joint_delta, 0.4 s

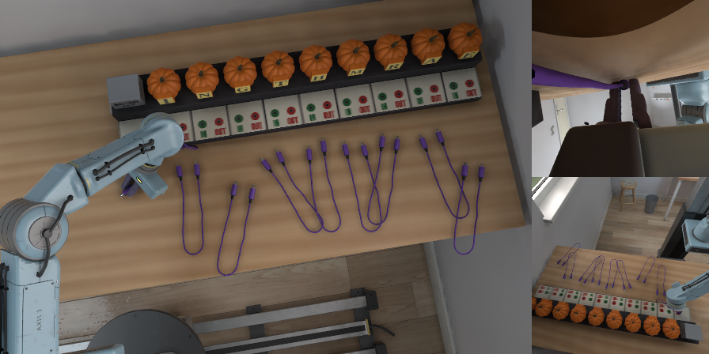R joints 8 70 -41 72 4 127 -44, 545 -180 14, -39 62 -69, -85 -53 0, 12. Torso joints 531. Base. Camera 330 -474 1200, 15 -3 -99, -17 -99 0

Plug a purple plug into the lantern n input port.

R499494500503496501500488 B500500500
